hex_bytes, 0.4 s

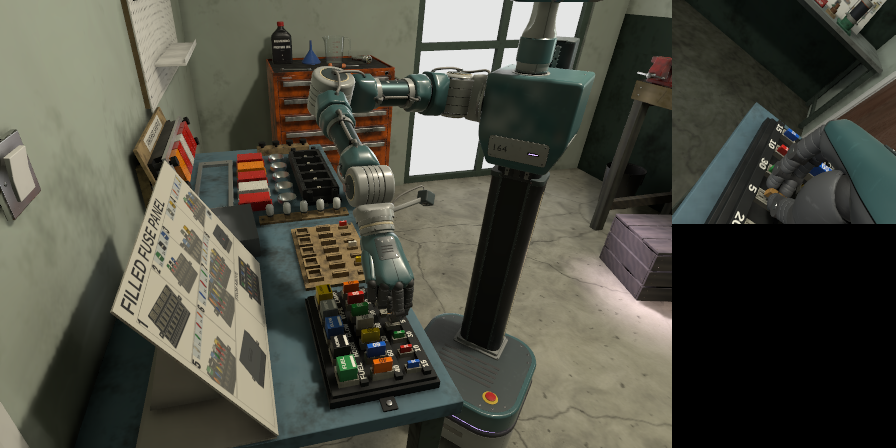R 99 495 544, 1 100 -8, 24 -8 -97, 0, tips 15 38 124, 23 54 125, 7 53 125, -10 43 56, -22 42 51. Camera 556, 0 51 86, 100 0 0

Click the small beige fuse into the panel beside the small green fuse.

8007F987F8048147B1FFF80D8337E68007E67F38007E67F3800800800800800800
